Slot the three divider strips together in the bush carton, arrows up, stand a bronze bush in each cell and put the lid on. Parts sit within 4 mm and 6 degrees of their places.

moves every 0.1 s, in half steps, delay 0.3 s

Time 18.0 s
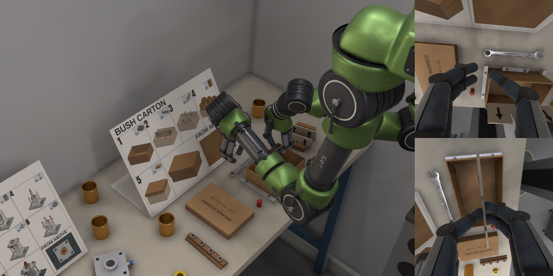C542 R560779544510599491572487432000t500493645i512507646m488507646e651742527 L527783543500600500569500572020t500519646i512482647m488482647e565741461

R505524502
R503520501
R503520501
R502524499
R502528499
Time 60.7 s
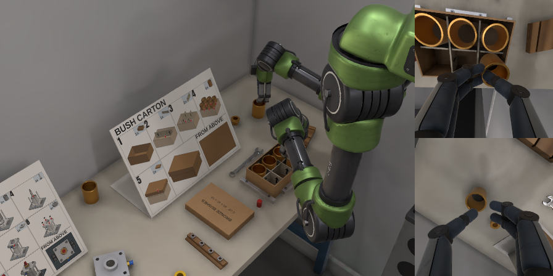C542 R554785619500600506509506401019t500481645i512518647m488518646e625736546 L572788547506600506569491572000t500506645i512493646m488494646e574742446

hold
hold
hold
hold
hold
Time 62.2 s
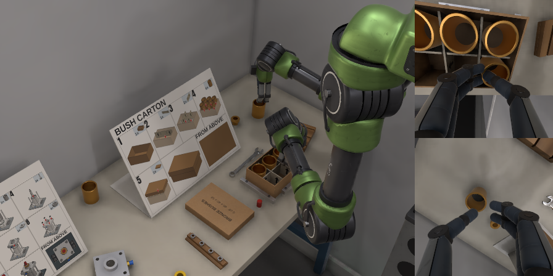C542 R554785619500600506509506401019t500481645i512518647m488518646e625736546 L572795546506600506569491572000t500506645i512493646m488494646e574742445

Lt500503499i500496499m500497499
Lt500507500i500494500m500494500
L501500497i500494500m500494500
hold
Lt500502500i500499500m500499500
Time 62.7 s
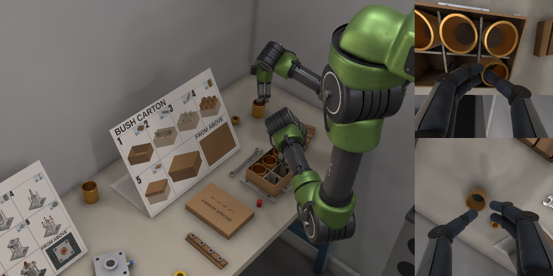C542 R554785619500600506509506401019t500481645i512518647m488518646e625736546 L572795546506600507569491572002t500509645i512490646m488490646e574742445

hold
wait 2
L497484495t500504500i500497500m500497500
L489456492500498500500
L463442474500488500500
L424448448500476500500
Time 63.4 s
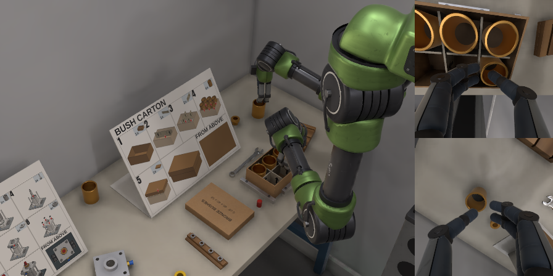C542 R554785619500600506509506401019t500481645i512518647m488518646e625736546 L572795546506600507569491572013t500515645i512485646m488485646e574742445

L388468423498464501500
L365484408498456501500
L355492401498454501500
L354496399498452501500
L352498400499452503500
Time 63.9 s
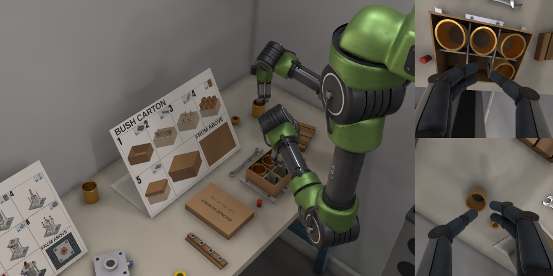C542 R554785619500600505509506401019t500481645i512518647m488518646e625736546 L563787541506600507561491579020t500519645i512482646m488482646e576742441

L350498401497452504500
L348498405497454504500
L343498409496454502500
L339498415496452502500
L337498421496452502500
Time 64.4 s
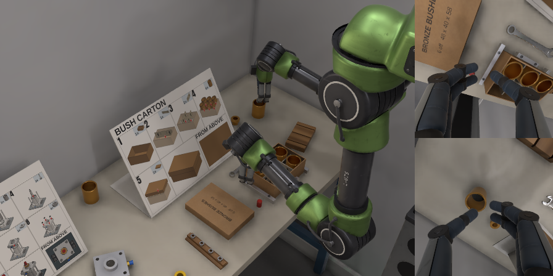C542 R554785619500600506509506401019t500481645i512518647m488518646e625736546 L534786522504600508534491594020t500519645i512482646m488482646e584741437

L334498427496452502500
L333498434498452501500
L328498438499452503500
L328496443499452503500
L325496446496452502500
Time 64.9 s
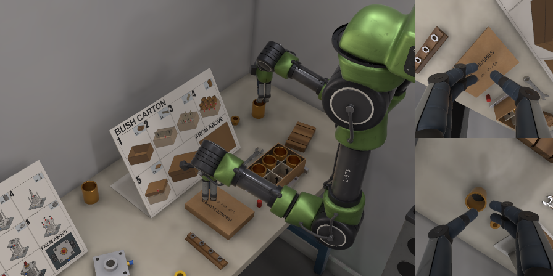C542 R554785619500600506509506401019t500481645i512518647m488518646e625736546 L504786507501600508504492600020t500519645i512482646m488482646e579742445

L326496453496452502500
L325496469496450502500
L324496489498448501500
L328494521498448501500
L334494551499446503500
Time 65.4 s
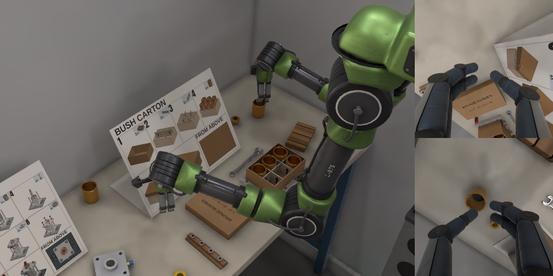C542 R554785619500600506509506401019t500481645i512518647m488518646e625736546 L471786496499600507473493596020t500519645i512482646m488482646e559741452

L344494582499448503500
L357494604499450503500
L376494611499454503500
L401494603499462503500
L431494578499472503500
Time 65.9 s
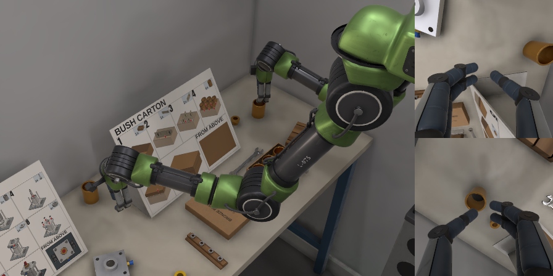C542 R554785619500600506509506401019t500481645i512518647m488518646e625736546 L438786500498600505442495581020t500519645i512482646m488482646e533732459

L462494550
hold
hold
L502496504
hold
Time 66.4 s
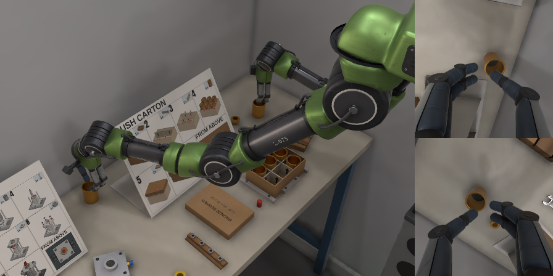C542 R554785619500600506509506401019t500481645i512518647m488518646e625736546 L419785517497600503424496565020t500519645i512482646m488482646e514716472

hold
hold
hold
hold
hold
L511520499
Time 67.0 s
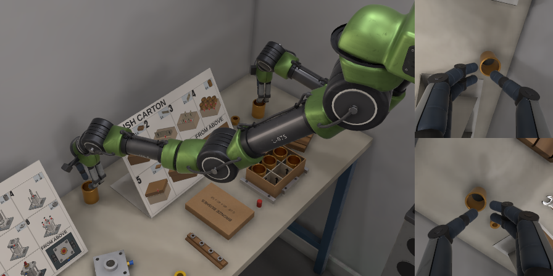C542 R554785619500600506509506401019t500481645i512518647m488518646e625736546 L418785518496600503423495564020t500519645i512482646m488482646e513715473

L515542499t500496500i500503500m500504500
L516560501t500495500i500504500
L511560499t500495500m500504500
L506544499t500495500i500504500m500505500
L505524497501500502500t500495500i500504500
L504508498t500495500i500504500m500505500
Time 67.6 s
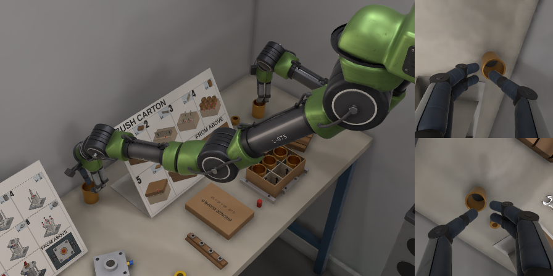C542 R554785619500600506509506401019t500481645i512518647m488518646e625736546 L420792519497600503423495564013t500516645i512485646m488485646e513715473

Lt500495500i500504500m500505500
Lt500497500i500504500m500505500
Lt500501500i500504500m500505500
Li500504500m500501500
Lt500499499i500502500
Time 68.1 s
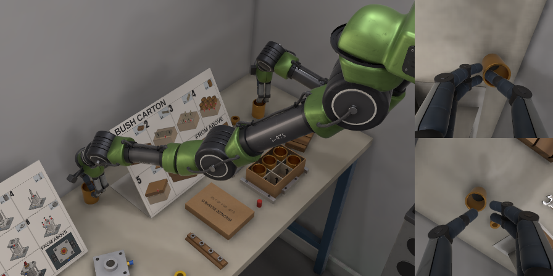C542 R554785619500600506509506401019t500481645i512518647m488518646e625736546 L420796518496600504424495564001t500509646i512490646m488492647e512714473

Lt500491496i500504498m500506497
Lt500487495i500506497m500509496
L504492500t500485494i500509496m500511495
L504466500t500485493i500510495m500513494
L505434497t500485492i500511494
L512404492t500485492i500512494m500514493
L526390481500506500500t500483491m500515493
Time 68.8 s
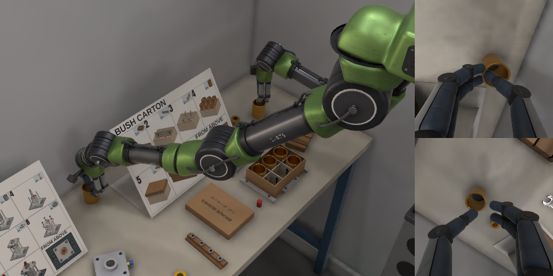C542 R554785619500600506509506401019t500481645i512518647m488518646e625736546 L420796518496600504424495564000t500507645i512494646m488494646e512714473

L561406455500518500500t500481490i500514494m500517492
L596434432500532500500t500479488i500515492m500518491
L621464411500542500500
L635482402500546500500
L642490403500548500500
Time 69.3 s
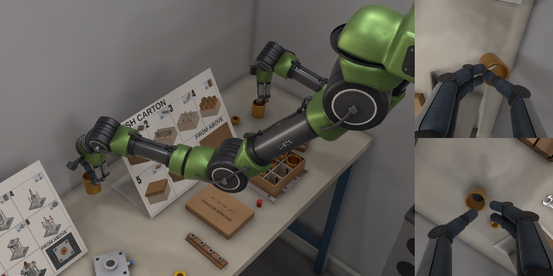C542 R554785619500600506509506401019t500481645i512518647m488518646e625736546 L425780515496600504427494568000t500507645i512494646m488494646e519721470

L649494408499550498500
L656496423499550498500
L662498440499552498500
L669498463499552498500
L671498482499550498500
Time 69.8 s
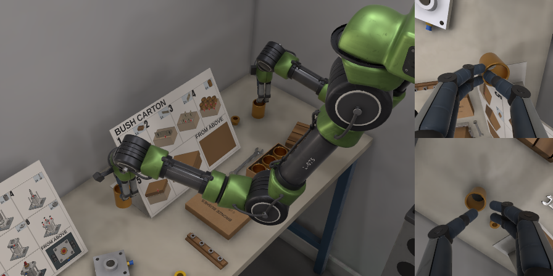C542 R554785619500600506509506401019t500481645i512518647m488518646e625736546 L450777497497600505450494586000t500507645i512494645m488494646e541735457

L674498501501550497500
L674498512501548497500
L673498519501548497500
L674498520502548499500
L674498525502548499500
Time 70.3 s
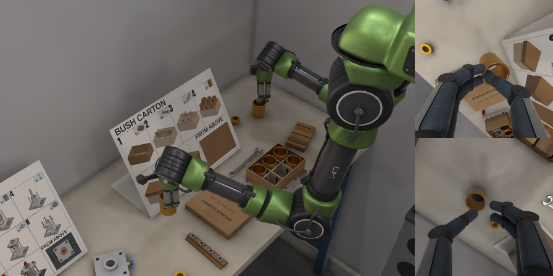C542 R554785619500600506509506401019t500481645i512518647m488518646e625736546 L481777491498600505480495598000t500507645i512494645m488494646e565742450

L672498530502550499500
L668498541501550497500
L662500555499550498500
L652500576499550498500
L641502594501550497500
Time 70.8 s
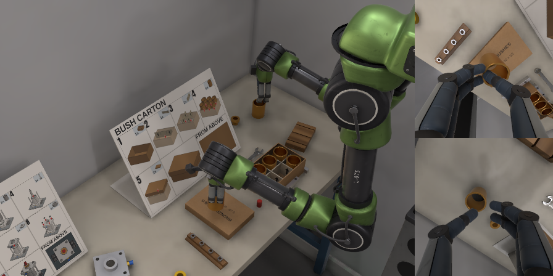C542 R554785619500600506509506401019t500481645i512518647m488518646e625736546 L514777496500600505512495599000t500507645i512494645m488494646e588741442

L629502611501550497500
L619502623504550498500
L614500631504548498500
L610500631503546496500
L598500615501540497500
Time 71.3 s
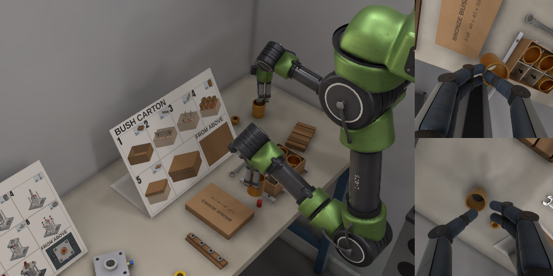C542 R554785619500600506509506401019t500481645i512518647m488518646e625736546 L541777512501600503543496590000t500507645i512494645m488494646e591739431

L578500593501534497500
L554500561
hold
hold
L504496505502502499500
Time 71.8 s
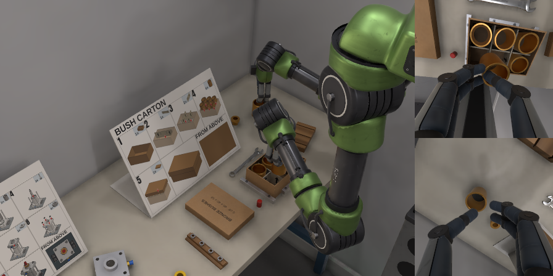C542 R554785619500600506509506401019t500481645i512518647m488518646e625736546 L560778534503600503566496575000t500507645i512494645m488494646e578741439

hold
hold
R501522497 L504506498507500497500
R503544496t500503501i500495500m500497501 L505514497510500493500
R504562494t500504501m500496501 L505522496510500493500
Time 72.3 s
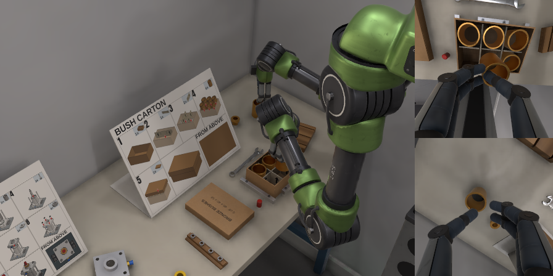C542 R554785619500600506509506401019t500481645i512518647m488518646e625736546 L562778537503600503569495573000t500507645i512494645m488494646e576742442

R504562494t500505500i500494500m500495500 L505522496
R503546496t500506500i500494500m500494500 L503522496i500514493m500519490
Rt500506500i500494500m500494500 L504522498
R502510499t500505500i500494500m500494500 L502534499
Rt500506500i500494500m500494500 L502550499
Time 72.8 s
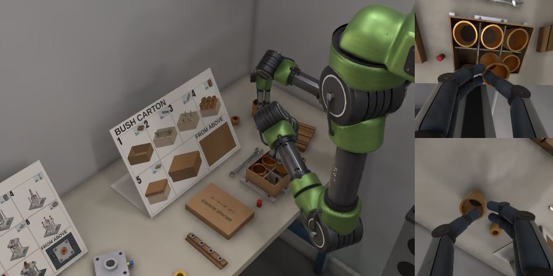C542 R554794618500600505509505401010t500486646i512513647m488514647e625736546 L563781537507599508568490572000t500507645i512494645m488494646e577742440

Rt500503499i500498499m500498499 L501560497
Rt500509495i500494496m500494496 L501562497
Rt500517490i500487493m500488493 L501544497
Rt500521487i500483491m500484491
Rt500519489i500484492 L502508499
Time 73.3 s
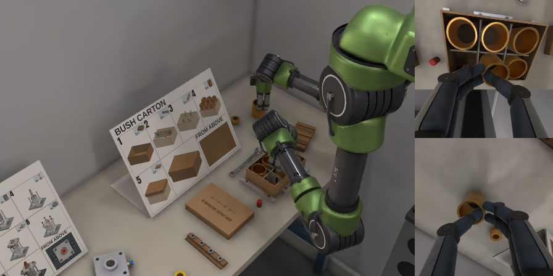C542 R554796619500600506509506401000t500491646i512507647m488507647e625736546 L563790537507599508568490572000t500507645i512494645m488494646e577741439

Rt500519489
Ri500484492
hold
hold
hold
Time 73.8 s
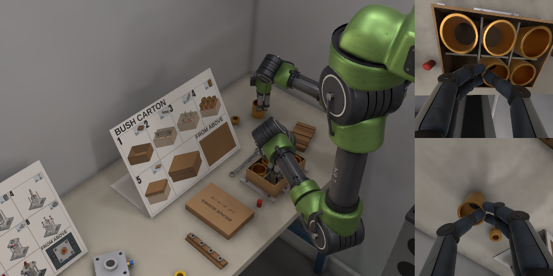C542 R554796618500600505509505401000t500494644i512506646m488506645e625736546 L563794537507599508568490572000t500507645i512494645m488494646e577741438

L501498497
hold
L500498496
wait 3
L502498499t500484491i500510495m500514493
Lt500494498i500504499m500505498
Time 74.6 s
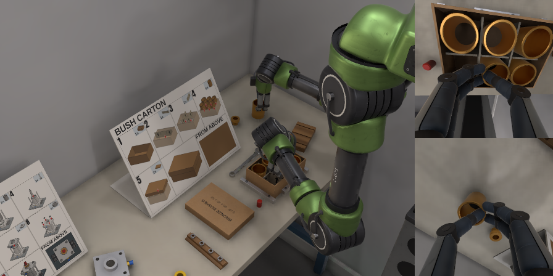C542 R554796618500600505509505401000t500494644i512506646m488506645e625736546 L563795536507599508568490572000t500507645i512494645m488494646e578741438

Lt500501500i500499500m500499500
Lt500502500i500498500m500498500
Lt500503499i500497499m500497499
Lt500504499i500496499m500496499
Lt500506500i500494500m500493500
Li500494501m500494501
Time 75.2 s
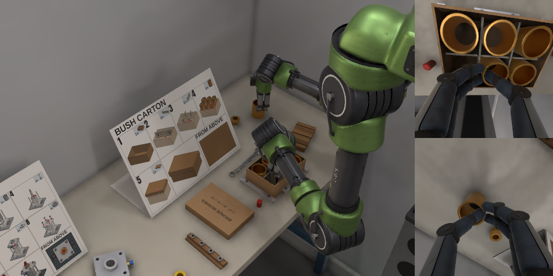C542 R554796618500600505509505401000t500494644i512506646m488506645e625736546 L563795536507599508568490572000t500509645i512492646m488492647e578741438

Li500496501
Li500499501m500499501
R501490497t500513493i500487494m500488495 L501496497t500505501i500496501m500496500
R501464497t500512494i500488494m500489495 L497472493500502500500t500514500i500488500m500488499
R500434496 L489450490500508500500t500521500i500480500m500480499
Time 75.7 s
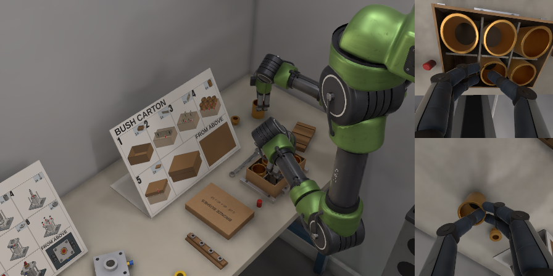C542 R554796618500600505509505401000t500494644i512506646m488506645e625736546 L563794536507599508568489572013t500515645i512485646m488485647e578741438

R501404484500498500500 L480446485498532501500t500525500i500476500m500475500
R503390465500494500500t500514493 L472458483498560501500t500527500i500472500m500472500
R507408421500484500500t500517491i500487493m500487494 L463474478496580502500t500527500i500471500m500472500
R509438380500472500500t500519490i500485492m500485493 L456486479496590502500t500527500i500476500m500472500
R512470345500464500500t500520489i500484492m500484492 L443496496502588508500t500521500i500480500m500480500
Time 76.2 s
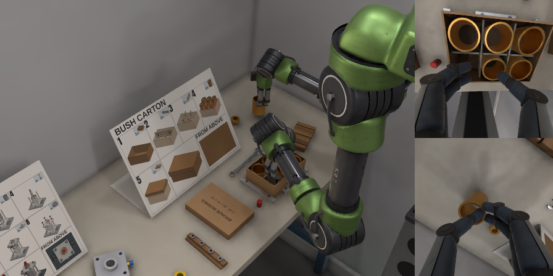C542 R554789618500600505509505401000t500493644i512505645m488506646e626736546 L561789535507599508572490569051t500535646i512467647m488467647e578741439

R514486331500462500500 L431500522512582516500t500512500
R515494324498460501500t500519489 L417506549523574529500t500507499i500490499m500493499
R515498324497460499500 L409508568531570536500i500495499
R515500324497460499500 L407510569531572545500
R513500325497460499500 L410508563529574551500
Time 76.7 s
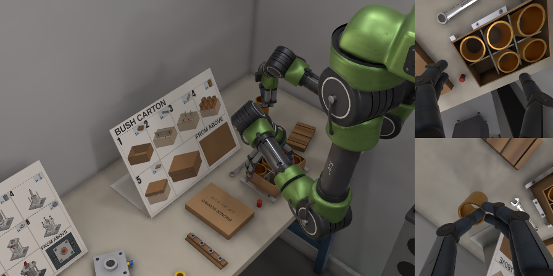C542 R555777597498600506525506403000t500493644i512505645m488506645e635740536 L552787534506600505597493522124t500572646i512431647m488430647e572742451

R512500323498460501500 L417506549523576553500
R514500322498460501500 L426504536517578554500
R514500322500458500500 L433500523510580553500
R514500327500460500500 L435502507504580554500t500492504
R508502347499464498500 L431504495497584555500t500480511
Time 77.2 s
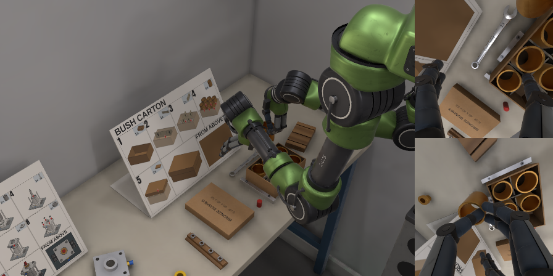C542 R557777563498600505549505413000t500493644i512505645m488506645e650742527 L534788547486596526595521475126t500575645i512426647m488427646e567741461

R503502377497472499500 L430506489491586555500t500471516
R499502420497482499500 L441514479486588553500t500468516
L429516459481594556500t500461519
L427516442475602554500t500458518
Rt500516492m500481491 L452508437470602543500t500483506
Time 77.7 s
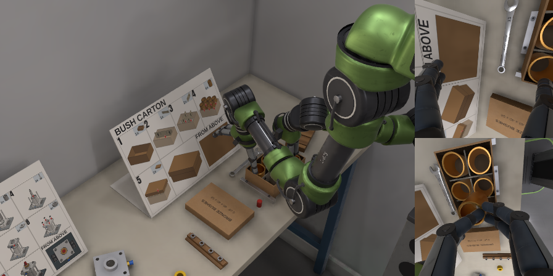C542 R561777533496600505569506428000t500493644i512505645m488506645e657742528 L526785551478589539564544436126t500597632i512426647m488427646e565740465

L479494428462594536500t500508497
L495488416456588528500t500516495
L506486397450582520500t500514495
L508490383445578511500
L510494364444572498500
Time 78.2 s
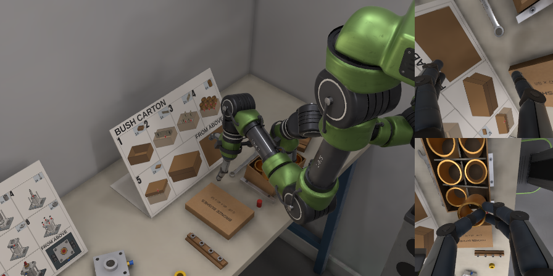C542 R558778527497600503572505431000t500494644i512505646m488507646e657742528 L513788541475589538504540408117t500561651i512426647m488427646e567741460

L511496357446566488500
L505498378459562489500t500501500
L498498412474558492500
L494498452488544497500
hold
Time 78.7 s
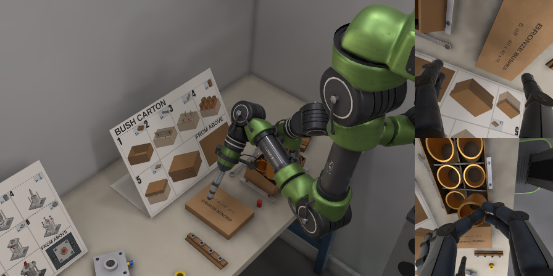C542 R560778528497600503572505431000t500493644i512505646m488507646e658742528 L515786519485597517454508412126t500574646i512426647m488427646e573742450

hold
hold
hold
R501498497
hold
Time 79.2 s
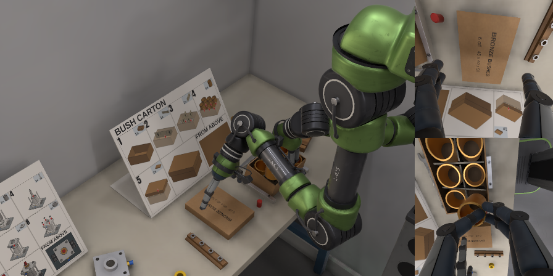C542 R560778527497600503572505431000t500493644i512505646m488507646e657742528 L515786508492599509432501427126t500575646i512426647m488427646e577742443

hold
R504500498
L502498499
hold
hold
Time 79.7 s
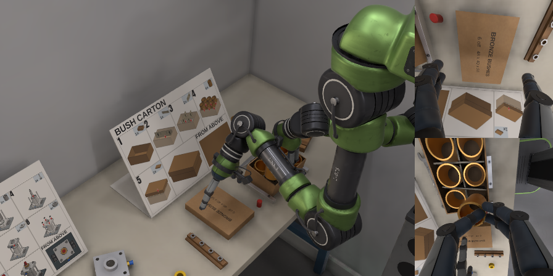C542 R560778527497600503572505431000t500493644i512505646m488507646e657742528 L515786508492599509432501427126t500575646i512426647m488427646e577742443

hold
R500506496505500497500
R499514494510500493500
R499520494
R499522494
R499522494
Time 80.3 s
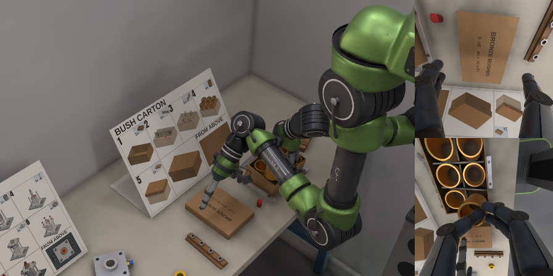C542 R560778527497600504572505431000t500493644i512505646m488507646e657742528 L515786508492599509432501427126t500575646i512426647m488427646e577742443

R500524496
R500534496
R501548497
R498556496t500519490i500484492m500485493
R496554497t500518490i500482491
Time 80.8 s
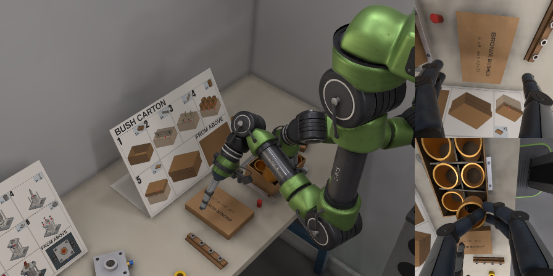C542 R560781526500600508572506431000t500494643i512506646m488506646e656742528 L515786508491599509432500427126t500575646i512426647m488427646e577742443

R500552496
hold
hold
hold
hold
